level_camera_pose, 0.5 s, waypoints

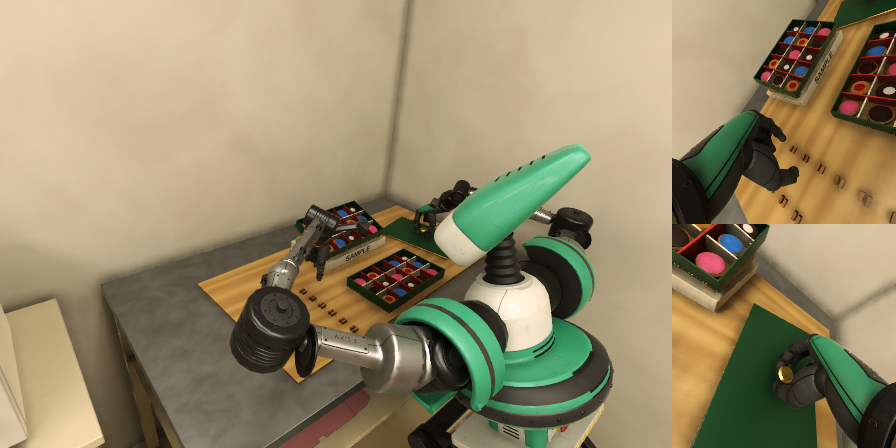R 358 652 1260, 0 100 0, -61 0 79, 17, tips 16 32 123, 24 63 125, 7 64 124, -10 40 61, -21 40 55. L -15 571 861, 0 100 0, 20 0 -98, 28, tips 15 -17 124, 15 -77 125, 7 -43 74, -10 -41 66, -22 -39 60. Base. Camera 689, 3 45 89, 100 -6 0
R590663565500600500439500579017t500500500i500500500m500500500r500500500l500500500 L496643465500600500520500402028t500500500i500500500m500500500r500500500l500500500 B500500500

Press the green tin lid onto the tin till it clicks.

R590659565499600501438499579002t500513497i499492498m500492497r499501496l500501496 L496643465500600500518500402028m500499499r500500499l501500499 B500499500
